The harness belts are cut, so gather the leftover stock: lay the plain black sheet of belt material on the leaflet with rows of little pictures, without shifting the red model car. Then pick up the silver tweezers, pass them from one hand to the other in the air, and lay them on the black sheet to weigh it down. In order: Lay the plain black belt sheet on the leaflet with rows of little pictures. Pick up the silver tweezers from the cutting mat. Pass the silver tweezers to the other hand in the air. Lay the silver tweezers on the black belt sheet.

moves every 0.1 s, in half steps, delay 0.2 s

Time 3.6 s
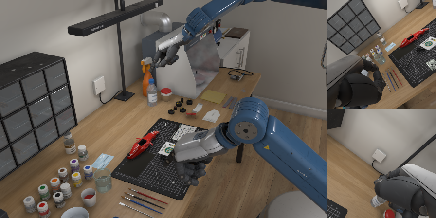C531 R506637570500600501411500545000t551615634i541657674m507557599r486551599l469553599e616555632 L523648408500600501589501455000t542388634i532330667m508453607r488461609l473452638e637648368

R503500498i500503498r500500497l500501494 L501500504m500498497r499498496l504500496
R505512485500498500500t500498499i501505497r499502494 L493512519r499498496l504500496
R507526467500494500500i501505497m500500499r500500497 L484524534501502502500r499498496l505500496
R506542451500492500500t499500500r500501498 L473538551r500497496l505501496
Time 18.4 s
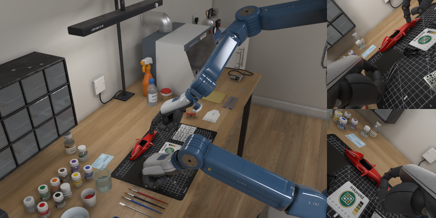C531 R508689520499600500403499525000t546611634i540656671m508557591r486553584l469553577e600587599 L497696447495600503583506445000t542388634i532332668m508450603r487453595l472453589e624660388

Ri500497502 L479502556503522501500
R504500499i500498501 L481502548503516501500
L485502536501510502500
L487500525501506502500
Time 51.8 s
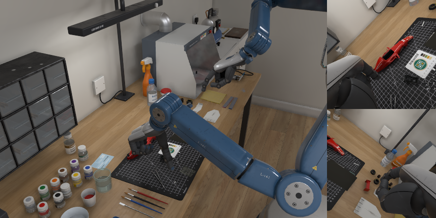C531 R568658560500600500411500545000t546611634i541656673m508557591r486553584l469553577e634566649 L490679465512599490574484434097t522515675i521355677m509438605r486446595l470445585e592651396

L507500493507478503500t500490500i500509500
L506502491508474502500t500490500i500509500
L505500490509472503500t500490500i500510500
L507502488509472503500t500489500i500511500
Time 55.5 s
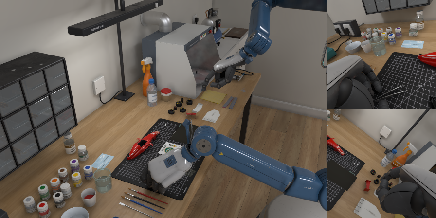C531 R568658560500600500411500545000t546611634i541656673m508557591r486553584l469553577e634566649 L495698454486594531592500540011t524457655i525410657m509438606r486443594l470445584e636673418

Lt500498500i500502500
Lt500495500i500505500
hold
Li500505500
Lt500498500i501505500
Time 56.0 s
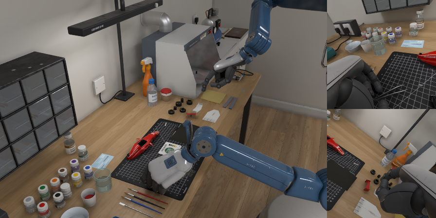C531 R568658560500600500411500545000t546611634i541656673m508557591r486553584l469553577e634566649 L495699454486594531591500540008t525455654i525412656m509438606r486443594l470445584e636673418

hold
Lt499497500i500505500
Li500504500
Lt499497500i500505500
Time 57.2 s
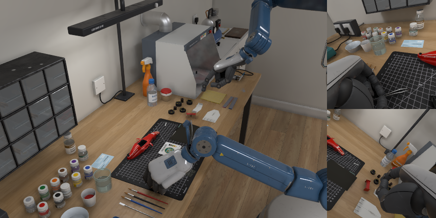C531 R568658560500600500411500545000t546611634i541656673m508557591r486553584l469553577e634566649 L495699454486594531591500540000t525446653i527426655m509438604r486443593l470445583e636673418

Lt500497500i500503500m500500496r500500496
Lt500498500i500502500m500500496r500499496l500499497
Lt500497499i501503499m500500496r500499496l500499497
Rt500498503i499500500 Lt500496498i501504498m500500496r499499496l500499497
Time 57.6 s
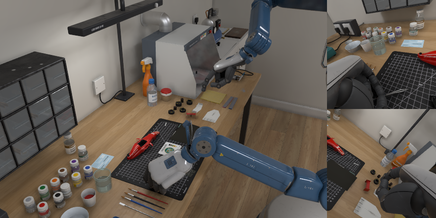C531 R568658560500600500411500545000t546611634i541656673m508557591r486553584l469553577e634566649 L495700454486594531591500540000t525445653i527427655m509438598r486443588l470443578e636673418

Rt499478521i494498501m500501502r500501500 Lt500495498i501505498m500500496r499499496l500499497
Rt491434544i488496503m501502507r500501502l500501501 Lm500499497
Rt484398538i488494503m501502510r500501504l500501504 Lm500498498r500498498l500499498
Rt480405517i489494503m501501508r500503508l501501503
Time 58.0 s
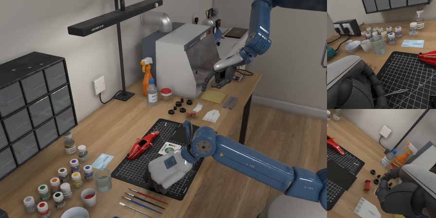C531 R568658560500600500411500545000t546605641i539656673m508557591r486553584l469553577e634566649 L495699454486594531591500540000t525445653i527427656m509438592r486442582l470442574e636673418

Rt483440498i492496501m500503507r500502507l501502505
Rt490473494m500503505 Lm500499499r499498499
Rt496490497r500501502l501500502
Rr500501502l500500501
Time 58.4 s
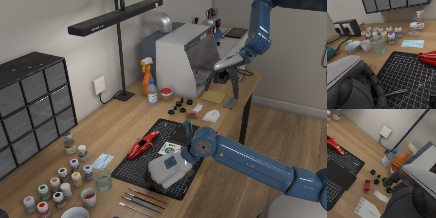C531 R568658560500600500411500545082t528501680i525649676m509559601r486556590l470554581e634566649 L495699454486594531591500540000t525445654i527427656m509437590r486440580l469441572e636673418

R496496493499500503500t500506501i500497501 L503496501t501494498i501506497
R480494480496500505500t500511502i500494502 L503492501t501493497
R468490469494500506500t500511501i500491502 L501484502
R463490465494502509500t500510500i500490501 L500476500t500496498i500503498
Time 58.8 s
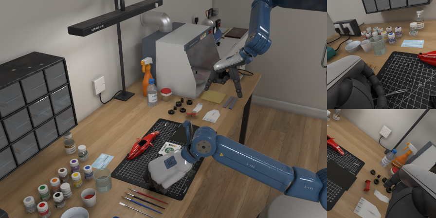C531 R568658560500600500411500545097t521486676i521648676m509562605r486557594l469555584e634566649 L495699454486594531591500540000t525445654i527427656m509436589r485439580l469441572e636673418

R462488463494502509500t500509500i500490500 L500468500
R462490463494502509500t500510500i500490500 L503462501
R463488465492500510500t500510500i500490500 L502456503502502499500
R463490465492500510500t500510500i500490500 L503450505
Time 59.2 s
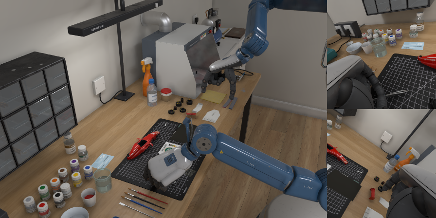C531 R561656554496600496411498546078t521500677i521636679m509562605r486557594l469555584e629568645 L495697454486594531591500541000t525445654i527427656m509436589r485439580l469441572e635673418

R463490465492500510500t500510500i500490500 L505448511499508498500i501504498
R462490463492502510500t500509500i500490500 L510454522499514498500
R462488463493502512500t500508496i500490496 L515460538499524496500t501495498
R462488463493502512500t500508491i500490489 L519464552500532493500t501496499
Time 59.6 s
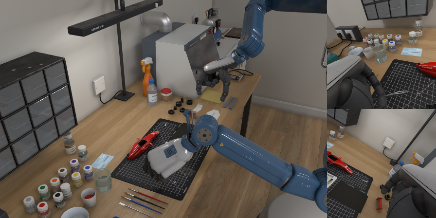C531 R551654545490599491411495546056t521514677i522621678m509562605r486557594l469555584e624570640 L495687455487594532592500539000t525445654i527426656m509436589r485439580l469441572e632673418

R462490463492500510500t501509483i501491484 L522462560500536493500t501496498e452484474
R463490465492502510500t501506487i502492483 L523464564502538492500t501495498i501506497
R462490463492502510500i502492490 L524464566503540493500t501493497i501507496
R462488463492502510500t501504494i501491496 L524464566503540493500
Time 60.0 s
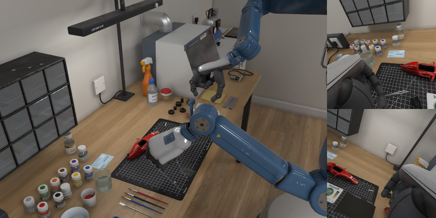C531 R543652537483598486412492547036t522527667i522606667m509562605r486557594l469555584e619572635 L499680465496595532598497520000t525445654i527426657m509436589r485439580l469441572e625670413

R462490463492500510500t501507494i501491499 L524464566500540493500t501491496i501508495
R463490465493500512500t501509496 L524464566502540492500i502509495
R465492465494500509500t501509499 L523466564502538492500t502490496i502510495
R469494467494502509500t500501500i501495498m500500499r500500498l501501499 L523468561503536493500
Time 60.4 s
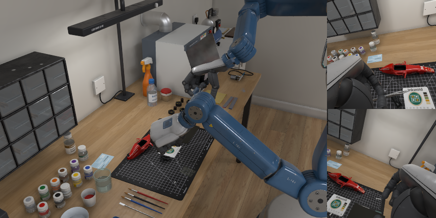C531 R534650529478596481413490549024t523533656i524595657m509562605r486557594l469555584e615575629 L504673478509595531599493493000t525445654i527427657m509436589r485439580l469441572e615667411

R475496469495502508500t500499500i500499500m500500501r499500500l501500500 L520470556501532494500
R480500473497502507500t500501500m500500501 L517472548501528494500
R481502474496500505500t501505498i500496499m500500499r500500499l500500499 L514476541501524494500
R485506477t502512495i502489495m500500496r500500496l500501497 L513482532502518496500
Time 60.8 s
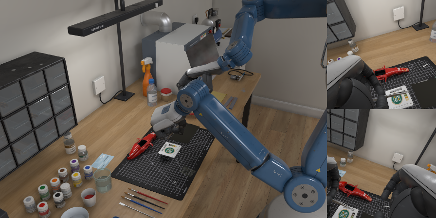C531 R527650522474594478414487550016t524539655i525590656m509562605r486557593l470556584e611577624 L508668489520594528595489471000t525445654i527427657m509436589r485439580l469441572e605664412

R486508475t500501500i499500500m500500501r500501500l500500501 L509488521503512498500
R488508474i499505502r500500502 L507492510t501492496i501508495
R489510476 Lt501493496i501507495
R492510477 Lt501496498i501504497m500500499r500499499
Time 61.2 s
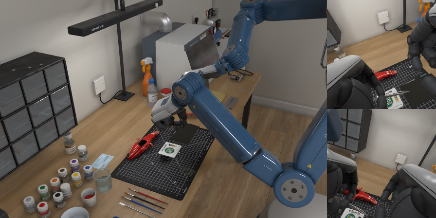C531 R523651516472593476414487550005t525547652i526584654m509561603r486557591l469556583e608579619 L511664497527593524589486456000t525445654i527427657m509436589r485439580l469441572e599662414

R493510478
R491508479i500501500 L501498502r500500499
R495506484
hold
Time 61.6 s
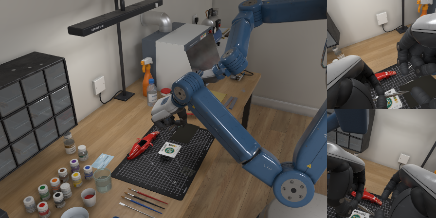C531 R520653511471593476414486550013t524542654i525591656m509561606r486557594l469555585e606581614 L511664497527593525588486456000t525445654i527426657m509436589r485439579l469441572e599662414

R503500501
hold
hold
R501506497
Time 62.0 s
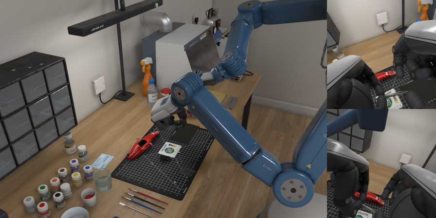C531 R519655509471593476414486550014t524541654i525592656m509561606r486557594l469555585e605582612 L511664497527593525589486456000t525445654i527426657m509436588r486439579l469441572e599662415

R497516495
R495524492
R495524492
R497520492
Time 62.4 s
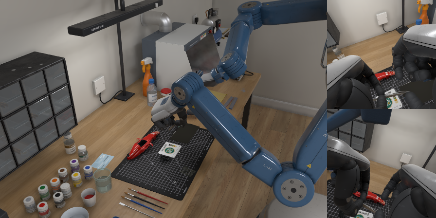C531 R519657508471593476414486550014t524541654i525592656m509561606r486557594l469555585e604583611 L511664497527593525589486456000t525445654i527426657m509436588r486439579l469441572e599662415

R497516495
R498514497
R498516497
R498514497
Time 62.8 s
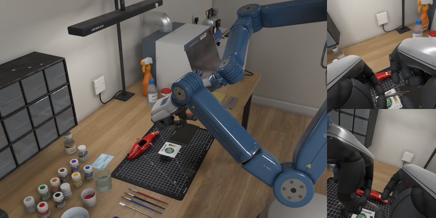C531 R517661507471593476414486550014t524541654i525592656m509561606r486557594l469555585e604586608 L511664497527593525589486456000t525445654i527426657m509436588r486439579l469441572e599662414

R498512497
hold
hold
hold
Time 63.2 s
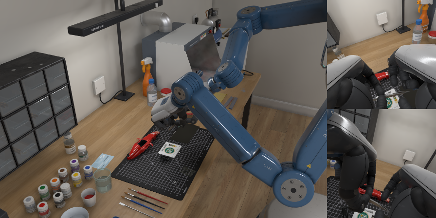C531 R516665506471593476414486550014t524541654i525592656m509561606r486557594l469555585e604588607 L511664497527593525589486456000t525445654i527426657m509436588r486439579l469441572e599662415

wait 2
Rt500504500i500497500
Rt500505500i500495500
hold
R503498501t500503500i500495500
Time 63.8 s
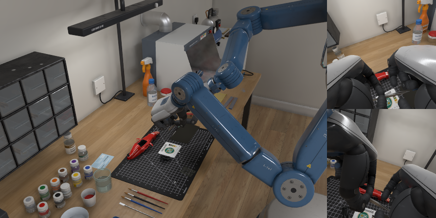C531 R516665506471593476414486550013t524542654i525591656m509561606r486557594l469555585e604588607 L511664497527593525589486456000t525445654i527426657m509436588r486439579l469441572e599662415

Ri500495500
Rt500502500i500495500
Rt500503500i501495500
Rt500503500i501495500
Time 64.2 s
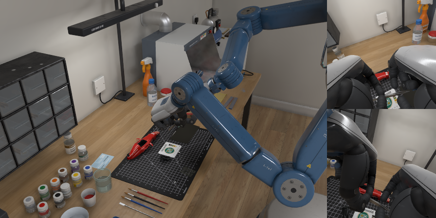C531 R516665506471593476414486550006t524547654i525586657m509561606r486557594l469555585e604588607 L511664497527593525589486456000t525445654i527426657m509436588r486439579l469441572e599662415

Rt500504500i501495500
Rt500504500i500495500
Rt500504500i500495500
Rt500504500i500495500
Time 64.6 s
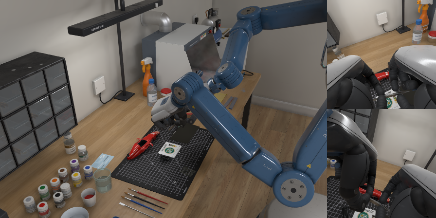C531 R516665506471593476414486550000t524551654i526579657m509561606r486557594l469555585e604588607 L511664497527593525589486456000t525445654i527426657m509436588r486439579l469441572e599662415

Rt501504497i501494496m500501498r500500498l501500498
Rt502510494i503489492m500500496r500500496l501501496
Rt502515492i503485490m500500495r500500496
Rt502514493m500500495r500500496l501501496
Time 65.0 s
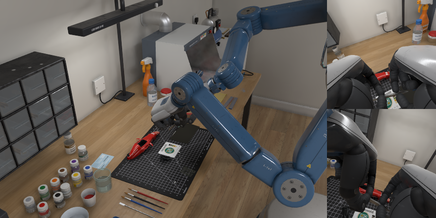C531 R516665506471593476414486550000t524553655i526576658m509561605r486557594l470555585e604588607 L511664497527593525589486456000t525445654i527426657m509436588r486439579l469441572e599662415

Rt501514493i500485491m500500495r500500496l501501496 Lt501495498m500500501
Rm500500496r500500496 Lt502493497i501505498
Rm500500496r500501496l500501497 Lt502492496i501505497
Rt503513494m500500496r500501496l500501497 Lt502491495i501506496
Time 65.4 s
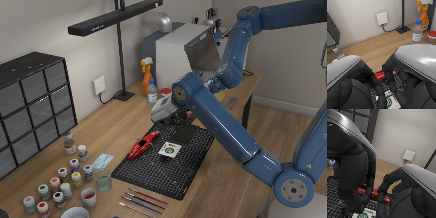C531 R516665506471593476415486550000t525555653i532575656m509562598r486557588l470557579e604588607 L511664497527593525589486456000t525446655i527427656m509436588r486439579l469441572e599662414

Rm500500496r500501496l500501497 Lt502490495i501507496
Rm500500496r499501497l500501497 Lt501492496i501506497
Lt501497499i501502499
Rt503514493m500502498r499502498l500501498 Lt500501500i500499500
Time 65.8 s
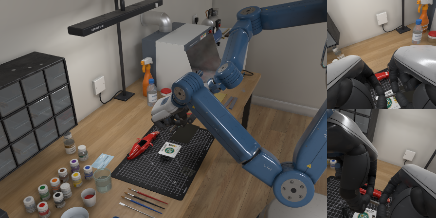C531 R516665505471593476415486550000t524555653i527575656m509562593r486558583l470558575e603588606 L511664497527593525589486456000t525445655i527427656m509436589r486439579l469441572e599662415

hold
Lt500504500i499493500m500499504r500501502l500501502
Rm500501499r500502499 Lt500504500i499493500m500499505
Lt500506500i499492500m500502509r501504505l501503507
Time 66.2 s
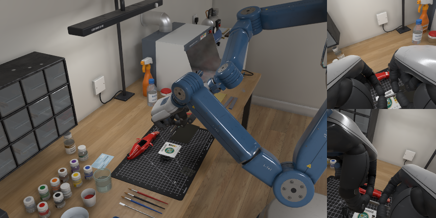C531 R516665506471593476415486550000t524555653i527575656m509563590r485560580l469559572e604588607 L511664497527593525589486456000t525447655i527427657m509436589r486439579l469441572e599662414

Lt500507499i499492500m500502506r500502508l501501505
Lt500509500i499491500m499501503r500501505l501501503
Lt500506500i499493500m499500503r500500503l500500502
Lt500502500r500500503l500500502
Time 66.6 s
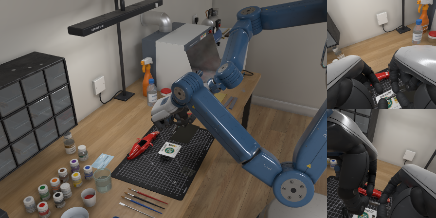C531 R516665506471593476414486550000t523555653i527575656m509564589r486561579l469559572e604588607 L511664497527593525589486456005t524454655i526417656m509437598r486443585l469443578e599662415

Lt500499500m500500503l500500502
Lt500498500m500500503r500500503l501500502
Lm500500503r500500503l501500502
Lm500500503r500500503l501500502
